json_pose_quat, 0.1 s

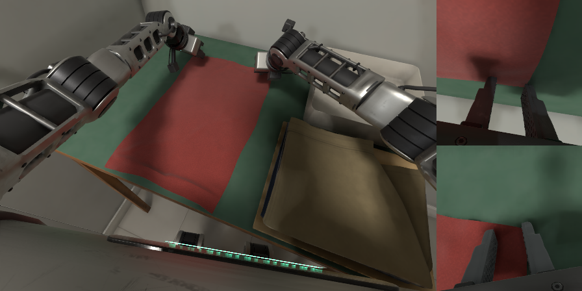R 670 -70 797, 64 6 -77, 10 -99 0, 30. L 732 181 797, 62 -25 -74, 38 93 0, 30. Base. Head 9 58. Camera 107 10 1214, 52 8 -85, 15 -99 0
{"right": {"position": [0.670, -0.070, 0.797], "rotation": [0.016, -0.939, -0.048, -0.340], "gripper": 0.030}, "left": {"position": [0.732, 0.181, 0.797], "rotation": [0.354, 0.180, 0.916, -0.067], "gripper": 0.030}, "base": [0.000, 0.000, 0.000], "head": [0.150, 1.018]}

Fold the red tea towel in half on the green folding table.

{"right": {"position": [0.671, -0.070, 0.795], "rotation": [0.016, -0.939, -0.048, -0.339]}, "left": {"position": [0.732, 0.181, 0.794]}}
